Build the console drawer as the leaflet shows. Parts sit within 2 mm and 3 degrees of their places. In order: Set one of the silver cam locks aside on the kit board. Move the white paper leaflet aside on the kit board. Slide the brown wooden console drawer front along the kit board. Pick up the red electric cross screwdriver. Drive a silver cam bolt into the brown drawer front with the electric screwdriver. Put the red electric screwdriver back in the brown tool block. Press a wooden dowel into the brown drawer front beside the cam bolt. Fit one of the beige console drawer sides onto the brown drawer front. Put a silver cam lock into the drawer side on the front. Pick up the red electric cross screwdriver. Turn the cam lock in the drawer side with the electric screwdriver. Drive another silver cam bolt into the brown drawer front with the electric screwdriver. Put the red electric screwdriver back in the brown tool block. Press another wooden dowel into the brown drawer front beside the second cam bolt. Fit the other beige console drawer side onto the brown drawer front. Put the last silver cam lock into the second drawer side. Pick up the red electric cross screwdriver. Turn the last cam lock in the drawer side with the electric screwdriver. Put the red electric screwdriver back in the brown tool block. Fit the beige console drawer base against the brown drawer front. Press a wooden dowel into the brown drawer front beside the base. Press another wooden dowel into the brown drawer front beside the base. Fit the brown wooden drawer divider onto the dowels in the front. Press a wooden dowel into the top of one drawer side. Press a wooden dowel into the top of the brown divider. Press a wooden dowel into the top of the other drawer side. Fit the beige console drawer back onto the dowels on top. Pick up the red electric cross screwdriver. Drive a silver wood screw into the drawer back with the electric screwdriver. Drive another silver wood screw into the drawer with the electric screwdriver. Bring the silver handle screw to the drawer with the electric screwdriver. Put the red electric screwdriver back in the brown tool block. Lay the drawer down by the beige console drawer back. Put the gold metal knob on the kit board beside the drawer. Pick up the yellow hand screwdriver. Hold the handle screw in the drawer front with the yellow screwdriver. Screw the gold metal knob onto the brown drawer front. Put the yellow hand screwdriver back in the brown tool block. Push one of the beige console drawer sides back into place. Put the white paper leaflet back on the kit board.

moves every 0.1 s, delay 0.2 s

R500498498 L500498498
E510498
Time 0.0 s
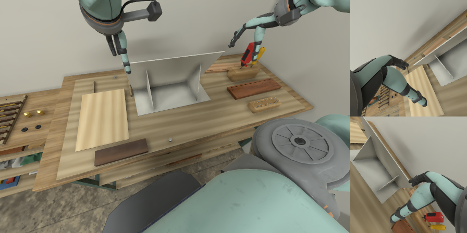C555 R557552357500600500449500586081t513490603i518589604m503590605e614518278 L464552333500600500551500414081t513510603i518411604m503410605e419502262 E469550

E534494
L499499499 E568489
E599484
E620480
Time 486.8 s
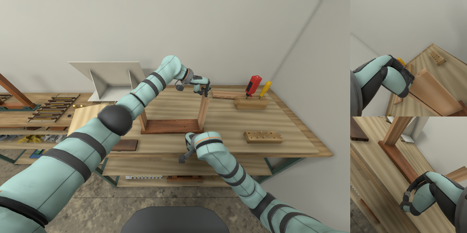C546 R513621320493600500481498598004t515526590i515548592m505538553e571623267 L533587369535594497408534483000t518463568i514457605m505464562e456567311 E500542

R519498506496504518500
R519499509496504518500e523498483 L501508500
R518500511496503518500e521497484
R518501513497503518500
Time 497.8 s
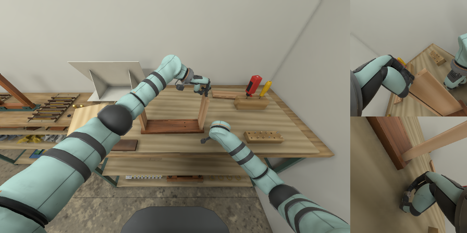C546 R554645352531595500499500600006t515525590i515549592m505538553e585616271 L533587369535594497407534483000t518463568i514457605m505464562e456566310 E500542

Rt500498500i499505501 Li500498500
Rt500501500i499505501
Ri499504501
hold
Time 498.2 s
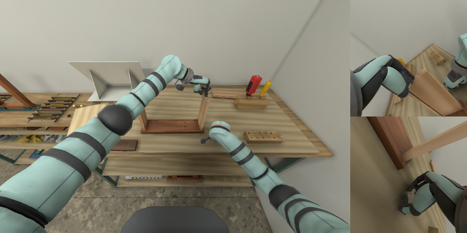C546 R554645352531595500499500600011t515521590i515552591m505538553e585616271 L533587369535594497407534483000t518463568i514457605m505464562e456566310 E500542

Li499498500
Li499498500
hold
hold
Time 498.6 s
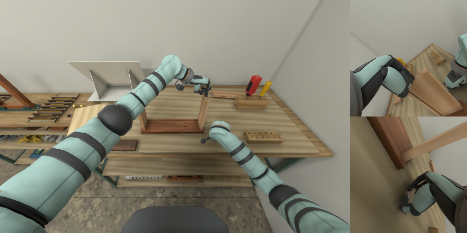C546 R554645352531595500499500600010t515523590i515554591m505538553e585616271 L533587369535594497407534483000t518463568i514457605m505464562e456566310 E500542

hold
Ri499501501
hold
hold
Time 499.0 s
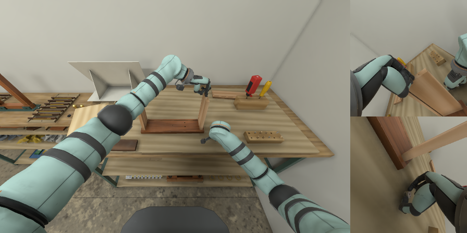C546 R554645352531595500499500600010t515523590i515555591m505538553e585616271 L533587369535594497407534483000t518463568i514457605m505464562e456566310 E500542

hold
hold
hold
hold
Ri499501501
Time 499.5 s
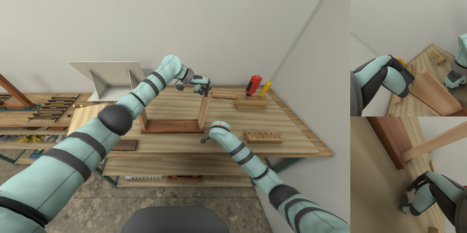C546 R554645352531595500499500600010t515523590i515554592m505538553e585616271 L533587369535594497407534483000t518463568i514457605m505464562e456566310 E500542

hold
Ri500500502
Li500499500
hold
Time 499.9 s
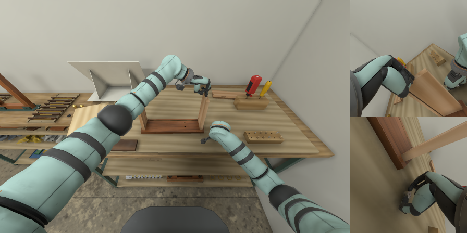C546 R554645352531595500499500600010t515523590i515554592m505538553e585616271 L533587369535594497407534483000t518463568i514457605m505464562e456566310 E500542

hold
hold
Ri499501500
Li499498500
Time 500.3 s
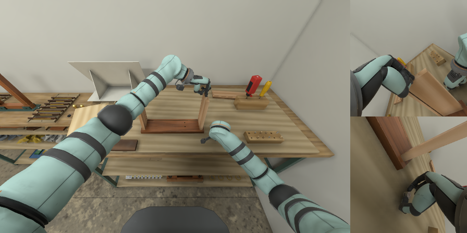C546 R554645352531595500499500600010t515523590i515554593m505538553e585616271 L533587369535594497407534483000t518463568i514457605m505464562e456566310 E500542

Li499498500
R500500500
hold
hold
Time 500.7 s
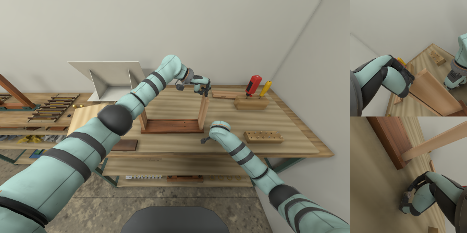C546 R554645352531595500499500600010t515523590i515554592m505538553e585616271 L533587369535594497407534483000t518463568i514458605m505464562e456566310 E500542

R501498499
R501497498
hold
R500499499501500500500i500501499m500499504
